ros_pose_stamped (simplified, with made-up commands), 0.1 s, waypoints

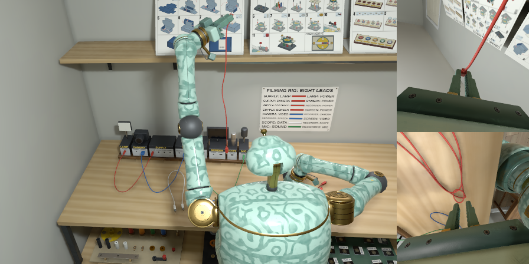R 383 -146 101, 0 27 -96, -100 1 0, 16. L 516 120 898, 57 -77 29, 82 56 -11, 11. Base. Camera -747 218 1262, 82 2 -57, 0 -100 -4
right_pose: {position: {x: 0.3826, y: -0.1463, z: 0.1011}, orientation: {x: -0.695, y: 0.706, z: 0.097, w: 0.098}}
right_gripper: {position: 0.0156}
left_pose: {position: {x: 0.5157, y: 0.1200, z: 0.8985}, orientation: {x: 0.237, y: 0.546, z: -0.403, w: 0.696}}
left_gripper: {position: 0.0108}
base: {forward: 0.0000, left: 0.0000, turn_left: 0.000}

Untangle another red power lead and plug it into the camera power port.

right_pose: {position: {x: 0.3821, y: -0.1458, z: 0.1023}, orientation: {x: -0.693, y: 0.707, z: 0.099, w: 0.097}}
left_pose: {position: {x: 0.5192, y: 0.1201, z: 0.8812}, orientation: {x: 0.239, y: 0.552, z: -0.402, w: 0.690}}
left_gripper: {position: 0.0000}
base: {forward: 0.0000, left: -0.0001, turn_left: 0.000}
